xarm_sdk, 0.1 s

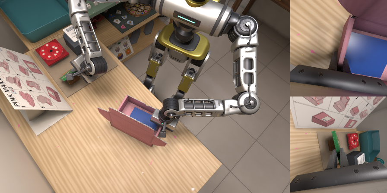R 461 -352 151, 0 -69 -72, -19 -71 68, 10. L 478 102 18, 17 0 -99, 1 -100 0, 9. Base. Camera 769 105 920, -41 -14 -90, -46 89 7
right.set_servo_cartesian([460.6, -351.7, 150.7, 136.6, -7.5, -8.2])
right.set_gripper_position(76)
left.set_servo_cartesian([477.5, 101.9, 17.9, 179.8, -9.5, 0.3])
left.set_gripper_position(72)
base.move(0.0, 0.0, 0.0)

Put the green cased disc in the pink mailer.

right.set_servo_cartesian([463.4, -323.1, 168.9, 145.8, -7.7, -6.4])
right.set_gripper_position(57)
left.set_servo_cartesian([477.5, 101.9, 17.9, 179.9, -9.7, 0.3])
left.set_gripper_position(57)
